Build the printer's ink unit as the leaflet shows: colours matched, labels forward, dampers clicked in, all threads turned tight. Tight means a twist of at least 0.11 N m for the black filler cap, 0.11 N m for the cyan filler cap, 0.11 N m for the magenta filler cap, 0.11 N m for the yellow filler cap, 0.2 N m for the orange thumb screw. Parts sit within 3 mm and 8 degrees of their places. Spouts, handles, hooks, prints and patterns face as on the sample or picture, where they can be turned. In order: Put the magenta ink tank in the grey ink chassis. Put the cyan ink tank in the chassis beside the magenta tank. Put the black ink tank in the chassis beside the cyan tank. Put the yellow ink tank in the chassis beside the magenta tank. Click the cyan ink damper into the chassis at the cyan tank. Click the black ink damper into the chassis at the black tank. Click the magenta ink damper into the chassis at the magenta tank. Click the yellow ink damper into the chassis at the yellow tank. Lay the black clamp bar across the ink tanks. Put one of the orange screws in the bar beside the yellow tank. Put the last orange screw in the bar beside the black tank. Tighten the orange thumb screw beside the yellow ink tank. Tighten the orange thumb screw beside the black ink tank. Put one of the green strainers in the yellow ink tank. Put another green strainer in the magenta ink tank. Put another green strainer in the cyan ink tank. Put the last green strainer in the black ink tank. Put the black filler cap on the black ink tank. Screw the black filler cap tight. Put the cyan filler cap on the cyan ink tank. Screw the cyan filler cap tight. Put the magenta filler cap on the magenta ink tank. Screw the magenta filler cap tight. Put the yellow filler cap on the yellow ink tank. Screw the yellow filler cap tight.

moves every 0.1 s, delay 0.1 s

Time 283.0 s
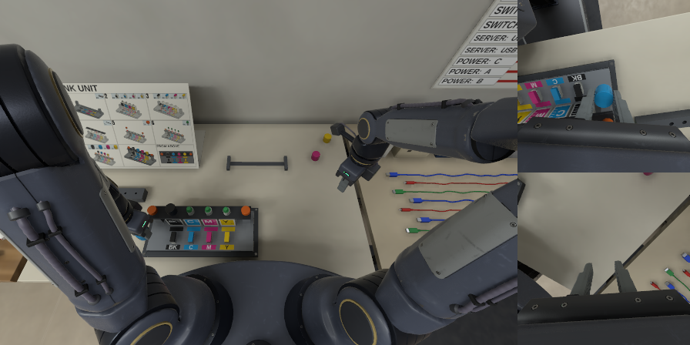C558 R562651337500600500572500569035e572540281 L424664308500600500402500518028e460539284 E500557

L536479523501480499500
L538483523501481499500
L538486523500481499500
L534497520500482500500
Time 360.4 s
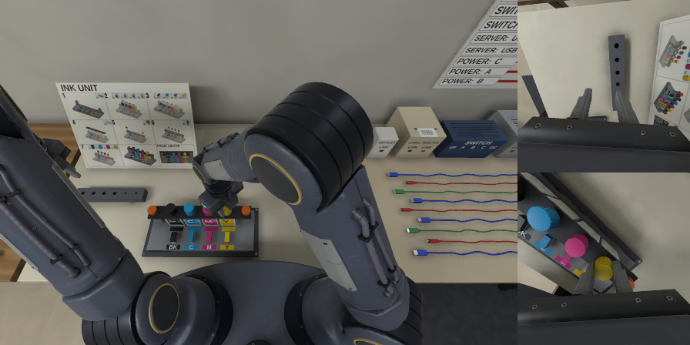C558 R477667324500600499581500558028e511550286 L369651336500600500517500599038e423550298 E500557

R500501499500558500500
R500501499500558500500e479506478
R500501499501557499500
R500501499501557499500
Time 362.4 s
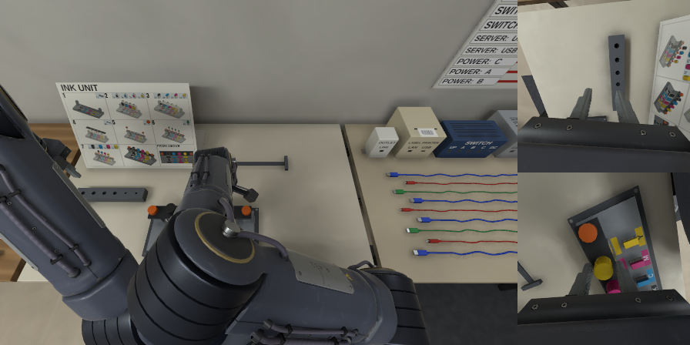C558 R477668324501600500490500400038e490561264 L370651336500600500517500599038e423550298 E500557

R501501499500442500500e516485515
R501501499500441500500
R501501499500442500500
R501500499499442501500
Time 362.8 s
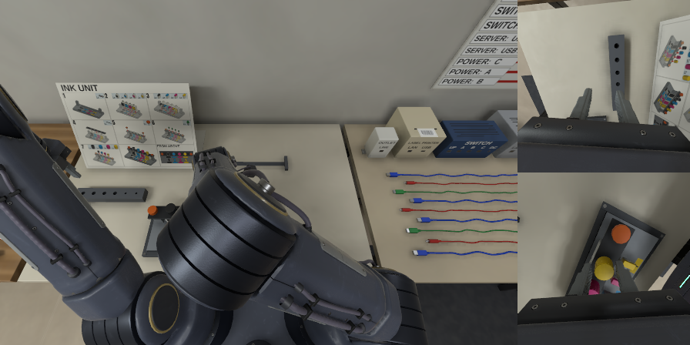C558 R477668324501600500567500425038e497555271 L370651336500600500517500599038e423550298 E500557

R501500499499441500500e518490518
R501500499500441500500
R501501498500442500500
R502501499500441501500
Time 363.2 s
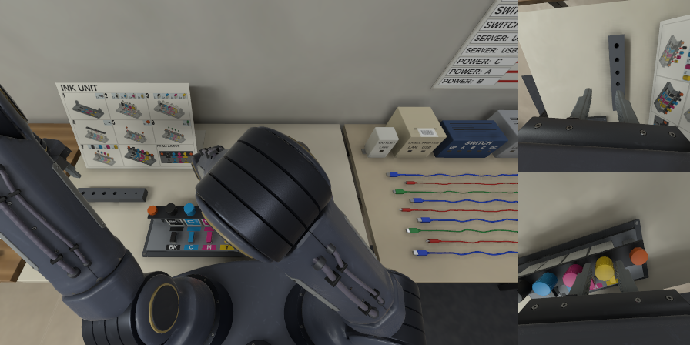C558 R477668324501600500600499500038e505551279 L370651336500600500517500599038e423550298 E500557

R502501499499442500500
R501501499500442500500
R501501499500442500500e516497517
R501500499500443500500
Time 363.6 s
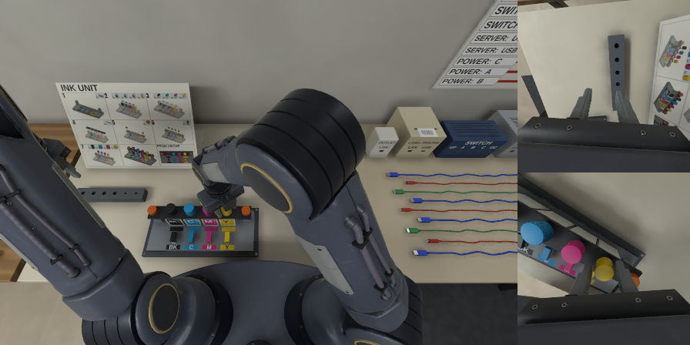C558 R477668324501600500566500575038e513550288 L370651336500600500517500599038e423550298 E500557

R501500499499442500500
R501501499499442500500
R501501500500442501500
R501501499500442501500e516502517
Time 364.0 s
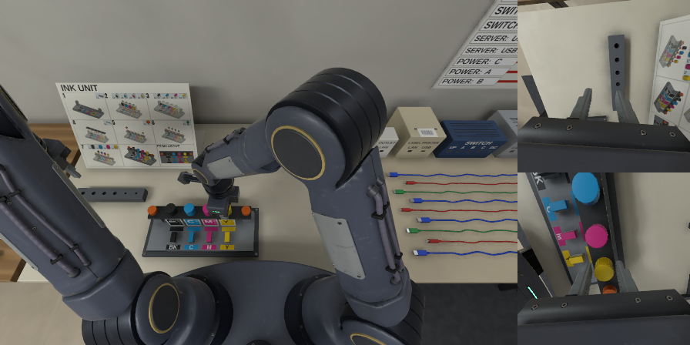C558 R477668324501600500489500599038e520550296 L370651336500600500517500599038e423550298 E500557

R501500499500442500500
R501501499500441500500
R501501500500442500500
R501501499499442500500
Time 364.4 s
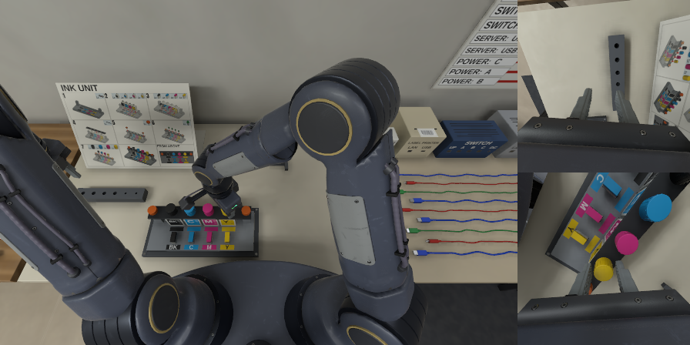C558 R477668324501600500418501558038e526552304 L370651336500600500517500599038e423550298 E500557

R501500499499443500500e514507516
R501501499500441501500
R501501499500442501500
R501501499500441500500
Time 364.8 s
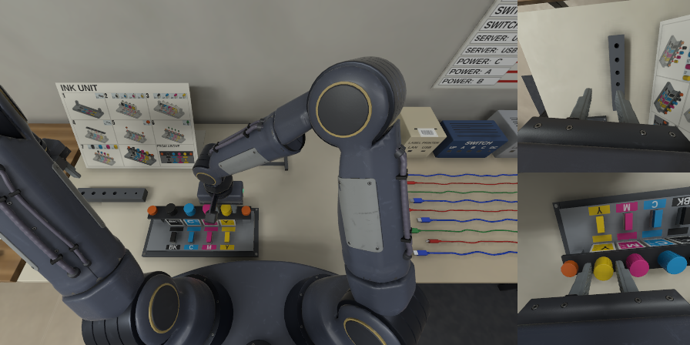C558 R477668324500600500402500479038e532555311 L370651336500600500517500599038e423550298 E500557

R500501499500446500500
R500501499500466500500
R501501499500486500500
hold
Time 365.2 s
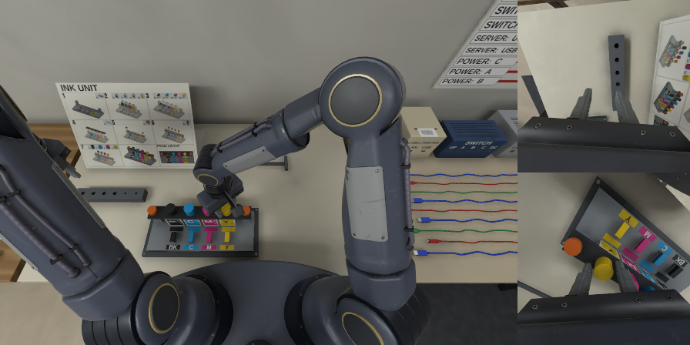C558 R477668324501600500426501433038e535558315 L370651336500600500517500599038e423550298 E500557

hold
R501500499500500501485
hold
hold
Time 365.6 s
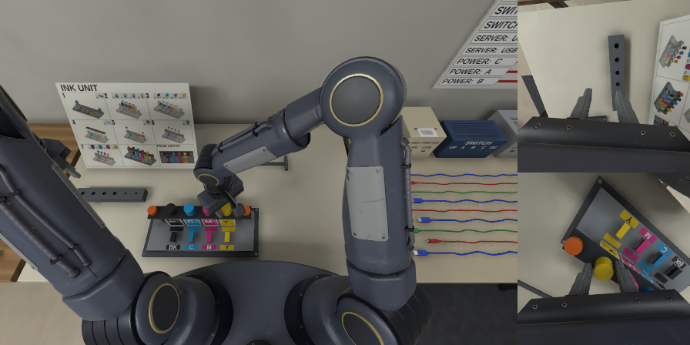C558 R477668324500600500426500433031e536558315 L370651336500600500517500599038e423550298 E500557

hold
R501501499500504500500
R501501499500524500500
R501501499500545500500
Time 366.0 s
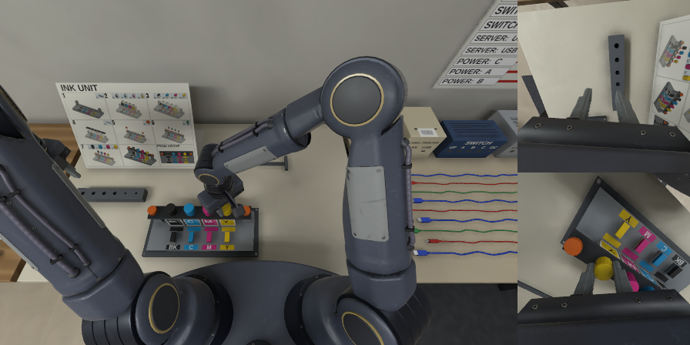C558 R477668324500600500418500443028e535557314 L370651336500600500517500599038e423550298 E500557

R501501499500556500500e485489483
R501501499500558500500
R501501499500558500500
R501501498500559500500
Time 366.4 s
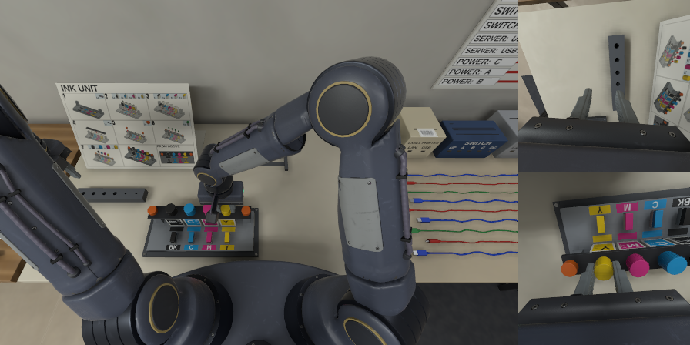C558 R477668324500600500402500521028e529553307 L370652336500600500517500599038e423550298 E500557

R500501498500558499500
R500501498500558499500
R500501498500559500500e483495480
R500501499500557500500
